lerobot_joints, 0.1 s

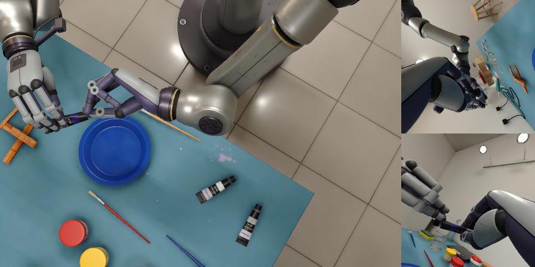R joints -2 73 59 -76 -59 44, 766 31 936, 37 78 -50, 35 39 85, 3, tips 15 38 137, 23 57 137, 6 58 138, -12 58 135. L joints 5 52 93 -86 -56 -53, 713 68 943, 88 -44 -17, 44 90 -2, 0, tips 20 -49 135, 23 -59 137, 5 -50 133, -11 -28 71. Camera 716 345 1683, -13 -10 -99, -61 79 0
{"right_j1.pos": -1.7, "right_j2.pos": 72.8, "right_j3.pos": 59.2, "right_j4.pos": -75.7, "right_j5.pos": -58.8, "right_j6.pos": 44.5, "right_grip.pos": 3, "right_thumb_x.pos": 14.8, "right_thumb_y.pos": 37.9, "right_thumb_z.pos": 136.8, "right_index_x.pos": 22.9, "right_index_y.pos": 56.5, "right_index_z.pos": 137.3, "right_middle_x.pos": 5.5, "right_middle_y.pos": 58.2, "right_middle_z.pos": 137.8, "right_ring_x.pos": -12.4, "right_ring_y.pos": 58.2, "right_ring_z.pos": 134.5, "left_j1.pos": 4.6, "left_j2.pos": 51.5, "left_j3.pos": 92.9, "left_j4.pos": -86.0, "left_j5.pos": -56.0, "left_j6.pos": -53.0, "left_grip.pos": 0, "left_thumb_x.pos": 20.4, "left_thumb_y.pos": -48.7, "left_thumb_z.pos": 134.6, "left_index_x.pos": 23.1, "left_index_y.pos": -59.1, "left_index_z.pos": 137.3, "left_middle_x.pos": 5.5, "left_middle_y.pos": -49.9, "left_middle_z.pos": 133.0, "left_ring_x.pos": -11.0, "left_ring_y.pos": -27.8, "left_ring_z.pos": 70.7}

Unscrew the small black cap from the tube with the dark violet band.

{"right_j1.pos": -1.7, "right_j2.pos": 72.7, "right_j3.pos": 59.4, "right_j4.pos": -75.5, "right_j5.pos": -59.2, "right_j6.pos": 44.6, "right_grip.pos": 0, "right_thumb_x.pos": 21.1, "right_thumb_y.pos": 62.8, "right_thumb_z.pos": 127.1, "right_index_x.pos": 21.0, "right_index_y.pos": 38.9, "right_index_z.pos": 128.8, "right_middle_x.pos": 5.5, "right_middle_y.pos": 54.3, "right_middle_z.pos": 135.9, "right_ring_x.pos": -12.1, "right_ring_y.pos": 51.8, "right_ring_z.pos": 131.7, "left_j1.pos": 4.9, "left_j2.pos": 52.6, "left_j3.pos": 93.0, "left_j4.pos": -83.5, "left_j5.pos": -58.4, "left_j6.pos": -52.2, "left_grip.pos": 0, "left_thumb_x.pos": 24.1, "left_thumb_y.pos": -67.5, "left_thumb_z.pos": 126.0, "left_index_x.pos": 21.9, "left_index_y.pos": -43.6, "left_index_z.pos": 130.8, "left_middle_x.pos": 5.5, "left_middle_y.pos": -47.5, "left_middle_z.pos": 131.5, "left_ring_x.pos": -10.9, "left_ring_y.pos": -27.8, "left_ring_z.pos": 70.5}
